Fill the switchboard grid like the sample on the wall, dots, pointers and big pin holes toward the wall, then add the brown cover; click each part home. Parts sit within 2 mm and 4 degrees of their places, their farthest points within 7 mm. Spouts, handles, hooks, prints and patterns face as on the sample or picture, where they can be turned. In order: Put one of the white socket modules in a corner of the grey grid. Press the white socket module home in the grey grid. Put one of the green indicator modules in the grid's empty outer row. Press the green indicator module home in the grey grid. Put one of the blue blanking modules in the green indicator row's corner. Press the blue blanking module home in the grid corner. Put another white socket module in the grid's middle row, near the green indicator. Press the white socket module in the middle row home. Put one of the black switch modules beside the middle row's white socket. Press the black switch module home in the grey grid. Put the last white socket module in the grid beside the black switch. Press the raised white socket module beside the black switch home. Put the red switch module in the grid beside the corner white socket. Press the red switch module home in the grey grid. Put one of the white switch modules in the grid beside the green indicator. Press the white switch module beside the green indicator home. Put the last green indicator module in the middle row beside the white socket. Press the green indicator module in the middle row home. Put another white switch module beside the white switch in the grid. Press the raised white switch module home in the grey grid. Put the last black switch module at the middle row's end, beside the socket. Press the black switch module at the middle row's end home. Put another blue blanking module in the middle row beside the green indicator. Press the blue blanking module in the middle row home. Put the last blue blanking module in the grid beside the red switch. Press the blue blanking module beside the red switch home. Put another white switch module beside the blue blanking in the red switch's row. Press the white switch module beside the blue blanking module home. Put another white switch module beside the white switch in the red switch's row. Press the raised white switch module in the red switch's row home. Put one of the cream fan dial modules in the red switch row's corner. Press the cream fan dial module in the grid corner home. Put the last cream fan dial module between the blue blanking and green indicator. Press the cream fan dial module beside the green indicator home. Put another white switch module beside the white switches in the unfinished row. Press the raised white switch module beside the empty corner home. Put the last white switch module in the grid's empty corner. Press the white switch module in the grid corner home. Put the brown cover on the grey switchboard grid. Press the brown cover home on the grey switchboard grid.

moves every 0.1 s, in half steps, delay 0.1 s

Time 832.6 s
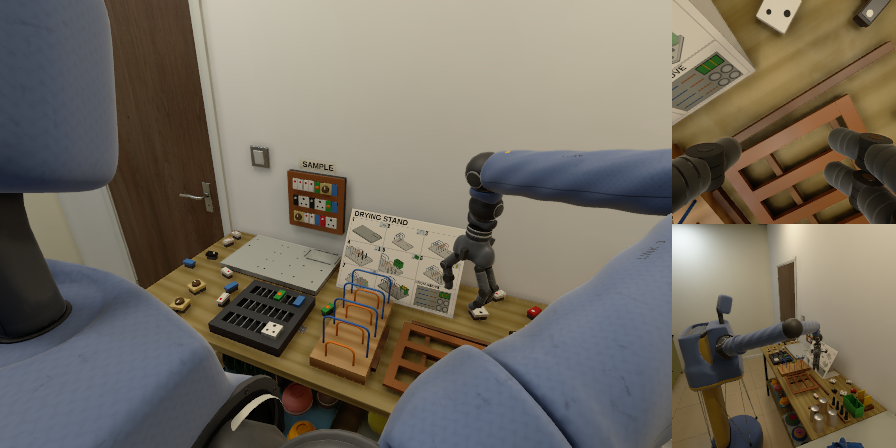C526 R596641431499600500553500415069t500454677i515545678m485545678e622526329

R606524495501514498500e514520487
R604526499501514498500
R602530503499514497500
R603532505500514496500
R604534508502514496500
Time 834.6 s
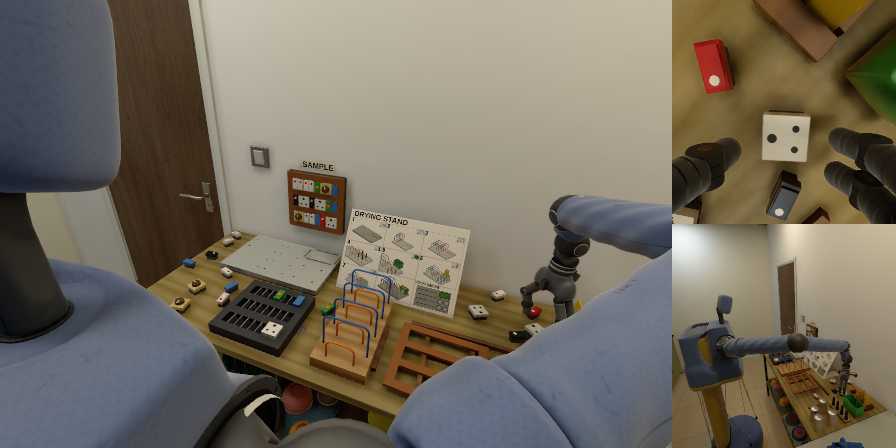C526 R657666434500600500529500404069t500454677i515545678m485545678e626546333

R501510498500498500500t500504500i500496500m500496500
R504522497t500505500i500495500m500495500
R502530496t500505500i500495500m500495500
R497526496t500505500i500495500m500495500
R496516498t500505500i500495500m500495500
R496506498t500505500i500495500m500495500e501522507
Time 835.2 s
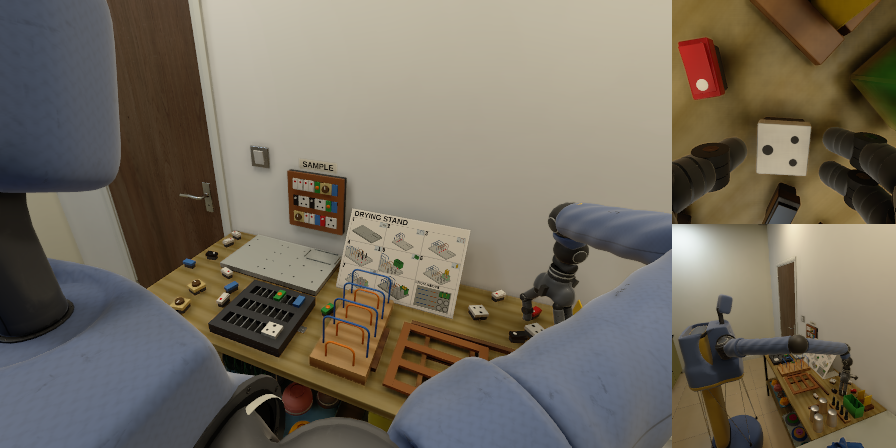C526 R658672433500600500529500404059t500459677i515540678m485540678e627550334

Rt500505500i500495500m500495500e501520507
Rt500505500i500495500m500495500
Rt500505500i500495500m500495500
Rt500505500i500495500m500495500
Rt500505500i500495500m500495500
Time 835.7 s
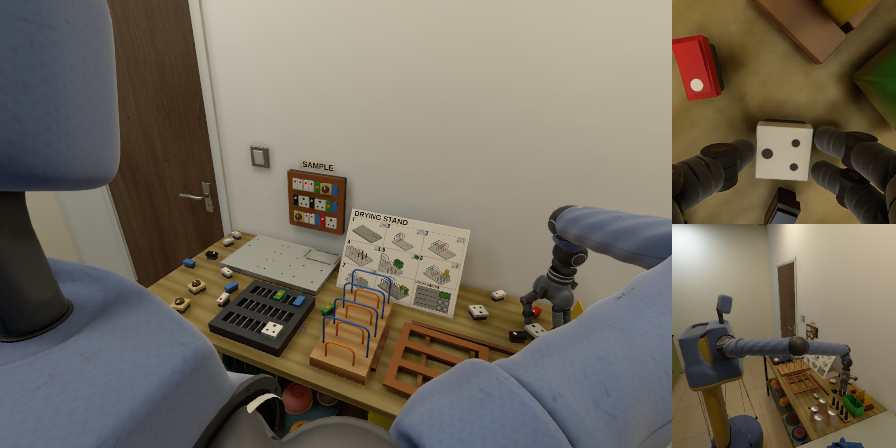C526 R658673433500600500529500404045t500466677i515533678m485533678e627551333

Rt500504499i500498499m500497499
Rt500512497i500492498m500492498
Rt500519494i500486496m500486496
Rt500521492i500484495m500484495
Rt500521493i500483496m500482495
hold
